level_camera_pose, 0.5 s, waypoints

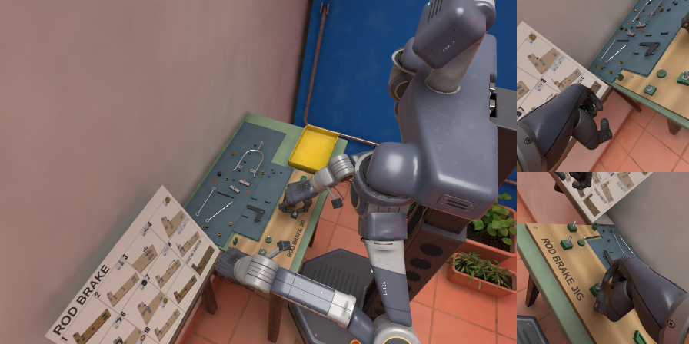R 112 986 659, -11 99 -1, -99 -11 -9, 9, tips 17 30 107, 18 63 107, 7 45 71, -10 40 65, -21 39 58. L -61 940 425, 0 100 0, 66 0 -75, 8, tips 18 -30 106, 18 -64 108, 6 -43 74, -10 -40 66, -22 -39 60. Base. Camera 1005, 0 76 65, 100 0 0
R528746415489599499401489491009t500500500i500500500m500500500r500500500l500500500 L485735356500600500566500425008t500500500i500500500m500500500r500500500l500500500 B500500500

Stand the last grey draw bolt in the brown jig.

R528747415489599499401489491009t500500499i500501500m500499502r500500502l500500501 L485735356500600500566500425009t501500500i501501500r500500499l500500499
